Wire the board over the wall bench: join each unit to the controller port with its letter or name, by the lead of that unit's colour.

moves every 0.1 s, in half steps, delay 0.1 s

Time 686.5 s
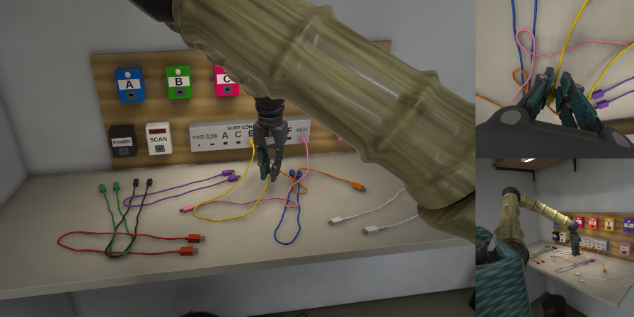C526 R519608458502600506408500539016e480491357

R523406508500494500500e521456482
R550408515500484500500e538450501
R578414523500474500500e555444522
R596420530500470500500e566442532
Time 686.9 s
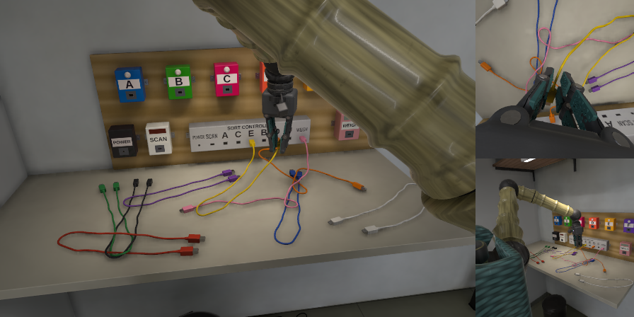C526 R527591461502600506405500530016e484483355

R597422532499468498500e572442534
R596420530499468498500e574446531
R596420530500468500500e574450531
R595420538502468499500
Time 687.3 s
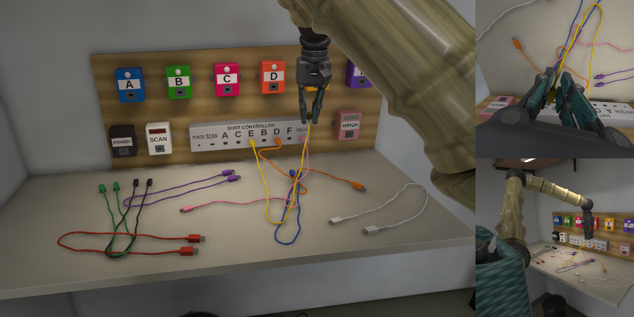C526 R548573468500600506400499507016e500470363

R588428547502472499500
R555454568499480498500e559492551
R523482584499490498500e537520565
R501506578e518530557
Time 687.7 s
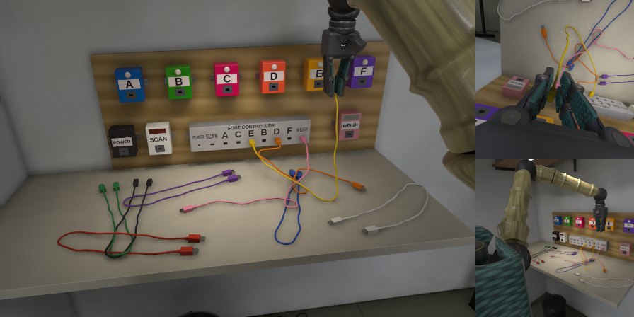C526 R563560483499600505401500488016e518464376

R494514557e511524541
R495508528503500501500e505514522
R498496505
R499492492
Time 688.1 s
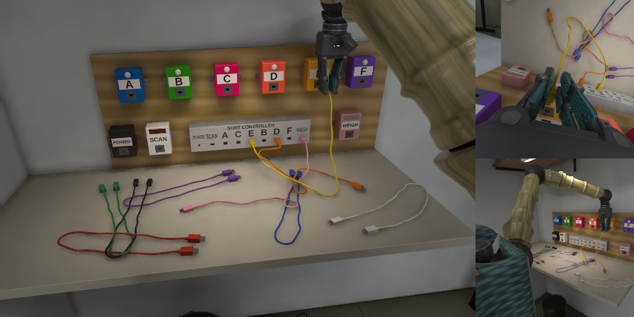C526 R562564493499600505401500488016e519468381

R497490488
hold
hold
hold
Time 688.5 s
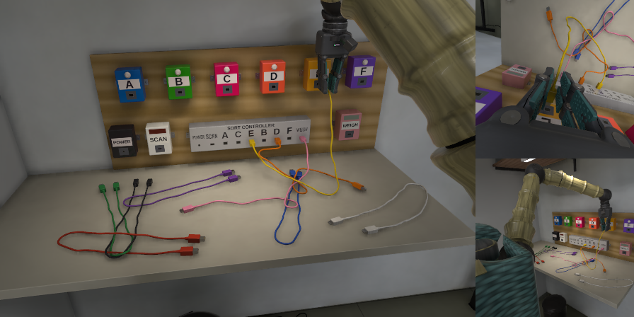C526 R562563493499600506401500488016e519466378

hold
hold
hold
R501510508
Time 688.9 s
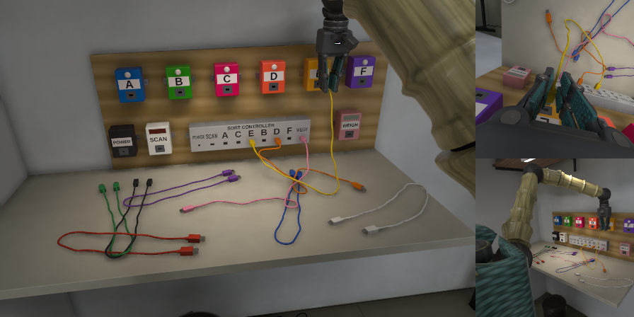C526 R562561491499600506401500488016e519466379

R502514514
R503516516
hold
hold
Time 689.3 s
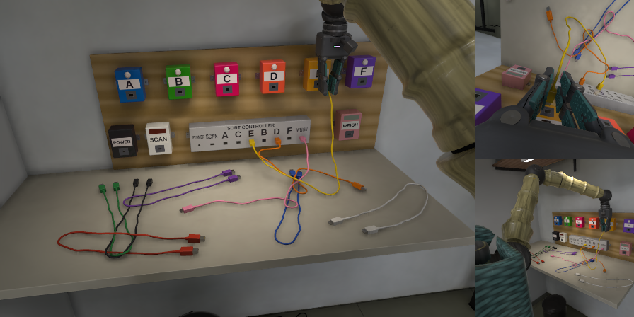C526 R562564493499600506401500488016e520469383

hold
R499490487
hold
R498492490
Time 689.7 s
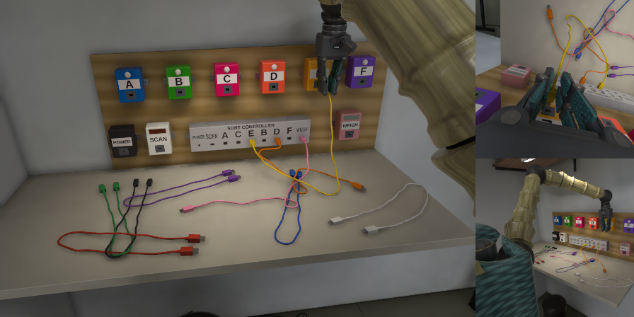C526 R562564494499600506401500488016e519467380

R497492497502498499500
R496494502504498500500
R498496505
R497498508503500501500
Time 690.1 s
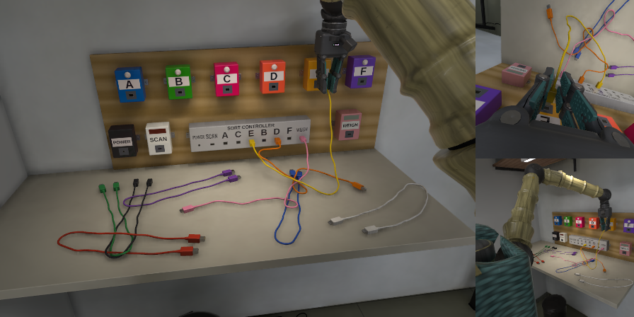C526 R562562493499600508401500487016e519466379

R496502511
R497506514
R500508520500500500500
R502508519
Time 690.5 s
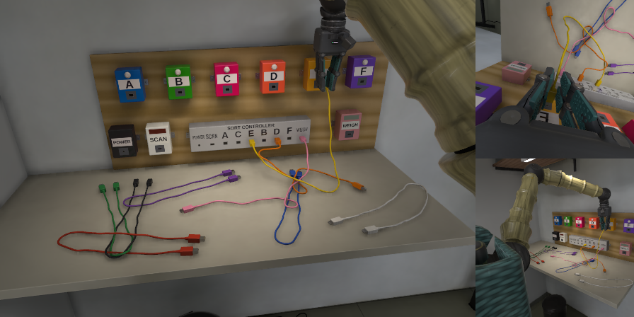C526 R561562495499600509401500487016e520468383

R500500509
R499494503
R498494505
R498496510
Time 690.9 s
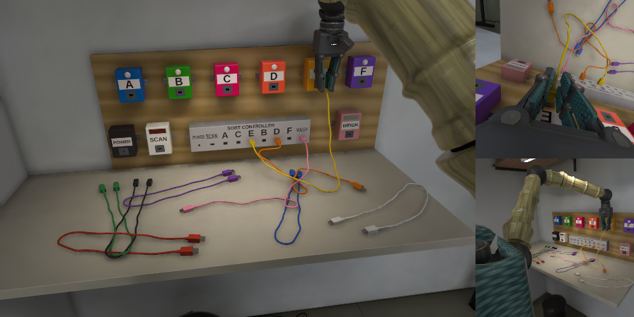C526 R561563497499600508401500487016e521469384

R497496512
R498496516
R497496519
R496496521
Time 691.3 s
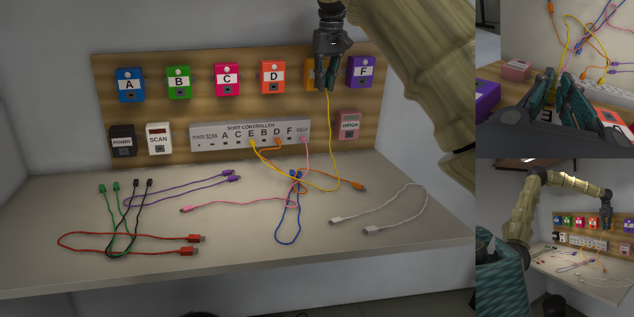C526 R561563498499600506401499487016e522471387

R499502503500500500500
hold
hold
hold
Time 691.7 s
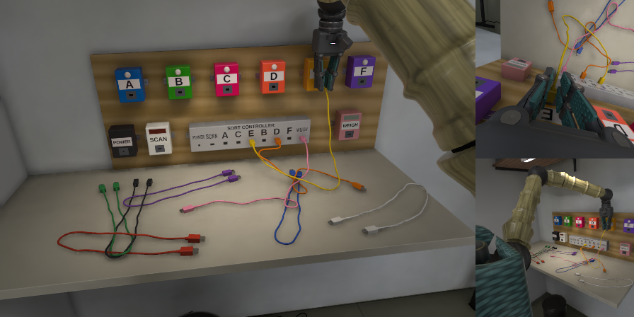C526 R561563499499600507401500487016e522470386

R501502497
hold
hold
R500502496
hold
R501502493
hold
hold
R501498497500500500500
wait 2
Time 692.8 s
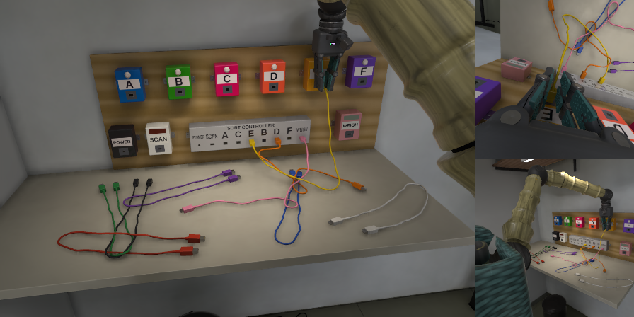C526 R561563499498600508401499487016e522470386

hold
R501498497500500500526
hold
hold
R499498498
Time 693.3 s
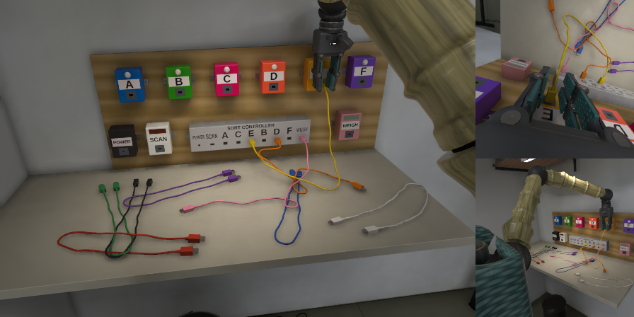C526 R561563499498600507401499487042e522470386

R498494496
R498478486497498499500
R491464474497494499500
R458480457500474500500
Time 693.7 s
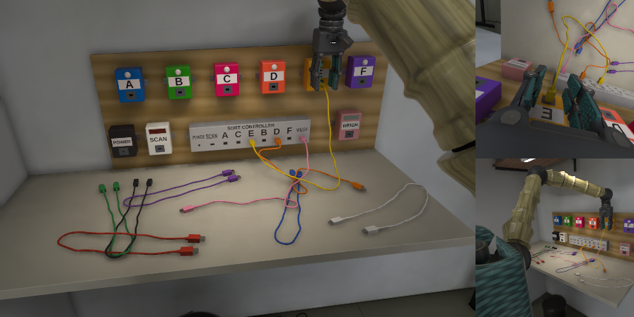C526 R561561498499600506401500486042e522469385

R423506442501454502500e484470448
R401526436503444501500e483474451
R394536437503440501500e491478460
R395542439501440502500e499482472
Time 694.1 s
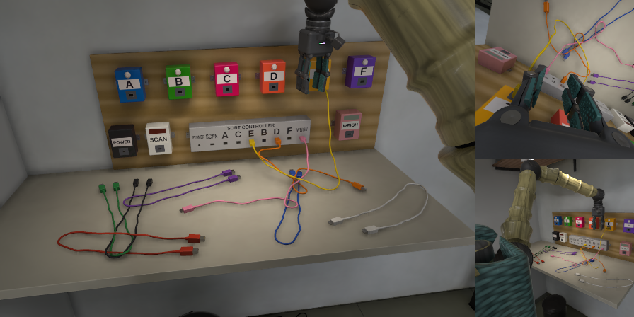C526 R546562488496600506409499458042e519462373

R398548441502440504500e503488481
R396552447502440504500
R394556452501440502500
R395556454499438503500e508490492
